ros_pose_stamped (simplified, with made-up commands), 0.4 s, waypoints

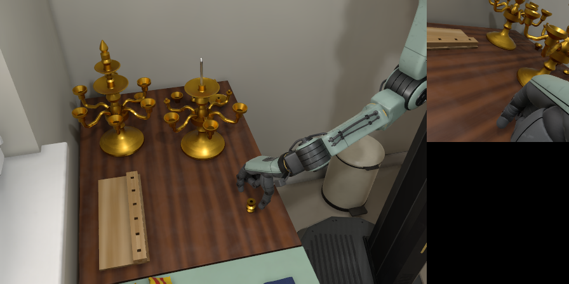R 478 150 65, 16 13 -98, 72 -70 3, 42, tips 20 14 149, 19 97 150, 8 53 89, -13 48 79. Base. Camera 553 948 1009, 4 -74 -68, -100 -5 0
pose: {position: {x: 0.4783, y: 0.1498, z: 0.0652}, orientation: {x: -0.916, y: -0.388, z: -0.102, w: 0.029}}
gripper: {position: 0.0418}
thumb: {thumb_x: 0.0199, thumb_y: 0.0140, thumb_z: 0.1487}
index: {index_x: 0.0195, index_y: 0.0974, index_z: 0.1502}
middle: {middle_x: 0.0077, middle_y: 0.0525, middle_z: 0.0894}
ring: {ring_x: -0.0134, ring_y: 0.0482, ring_z: 0.0794}
base: {forward: 0.0000, left: 0.0000, turn_left: 0.000}

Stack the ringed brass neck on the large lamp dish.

pose: {position: {x: 0.4765, y: 0.1488, z: 0.0529}, orientation: {x: -0.916, y: -0.388, z: -0.099, w: 0.034}}
gripper: {position: 0.0280}
thumb: {thumb_x: 0.0199, thumb_y: 0.0247, thumb_z: 0.1487}
index: {index_x: 0.0195, index_y: 0.0869, index_z: 0.1502}
middle: {middle_x: 0.0077, middle_y: 0.0525, middle_z: 0.0895}
ring: {ring_x: -0.0134, ring_y: 0.0482, ring_z: 0.0795}
